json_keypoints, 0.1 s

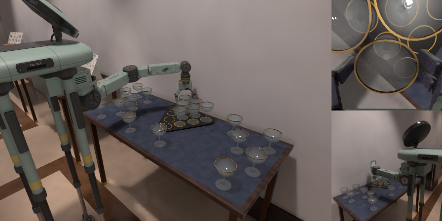R 865 -154 97, 0 0 -100, -76 65 0, 106. Base. Camera -243 -1039 714, 64 63 -44, 69 -73 -3
{"arm": {"points": [865.1, -153.8, 217.3, 913.0, -195.0, 97.3, 817.5, -112.5, 97.3]}, "base": [0.0, 0.0, 0.000]}

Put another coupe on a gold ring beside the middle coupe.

{"arm": {"points": [865.0, -153.7, 222.8, 913.0, -195.0, 102.9, 817.5, -112.5, 102.7]}, "base": [-0.1, -0.1, 0.000]}
